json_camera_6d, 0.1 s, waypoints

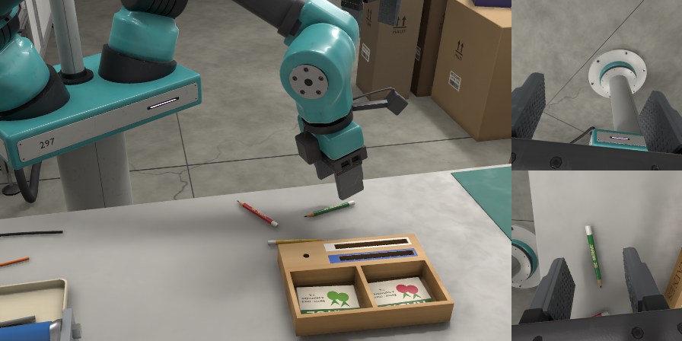R 123 10 888, 23 77 60, 42 47 -77, 51. L 208 -268 1094, 0 85 53, -74 35 -57, 94. Camera 540, 0 -85 -53
{"right": {"position": [0.123, 0.010, 0.888], "rotation": [0.878, -0.429, 0.212, 0.419, 0.474, -0.774], "gripper": 0.051}, "left": {"position": [0.208, -0.268, 1.094], "rotation": [0.668, 0.395, -0.630, -0.744, 0.350, -0.570], "gripper": 0.094}}

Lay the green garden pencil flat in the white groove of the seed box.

{"right": {"position": [0.125, 0.013, 0.890], "rotation": [0.879, -0.428, 0.209, 0.416, 0.474, -0.776], "gripper": 0.051}, "left": {"position": [0.208, -0.268, 1.094], "rotation": [0.668, 0.395, -0.630, -0.744, 0.349, -0.570], "gripper": 0.094}}
